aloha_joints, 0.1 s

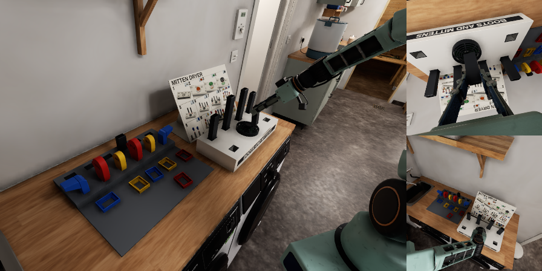R joints 36 28 22 104 43 35 -92, 620 -39 202, 48 42 -77, -66 76 0, 33. Torso joints 424. Base. Camera -52 450 604, 76 -29 -58, -29 -95 9
[0.632, 0.494, 0.383, 1.813, 0.745, 0.619, -1.605, 0.24, 0.424, 0.000, 0.000, 0.000]

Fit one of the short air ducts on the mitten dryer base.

[0.719, 0.589, 0.402, 1.706, 0.796, 0.650, -1.688, 0.00, 0.424, 0.000, 0.000, 0.000]
